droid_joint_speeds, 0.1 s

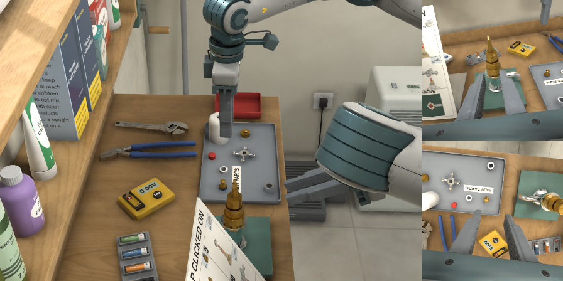R joints 112 15 -108 66 -66 89 41, 719 -94 1051, 0 0 -100, -11 99 0, 42. L joints 113 6 -118 137 46 -108 142, 566 44 1010, 90 14 -42, 16 -99 0, 26. Torso joints 641. Base. Camera 554 853 1775, 16 -76 -62, -98 -20 -1

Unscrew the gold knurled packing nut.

[0.18, -0.25, -0.25, -0.01, 0.30, -0.19, 2.10, 0.67, 0.00, 0.00, 0.00, 0.00, 0.00, 0.00, 0.00, 0.79, 0.000, 0.000, 0.000, 0.00]
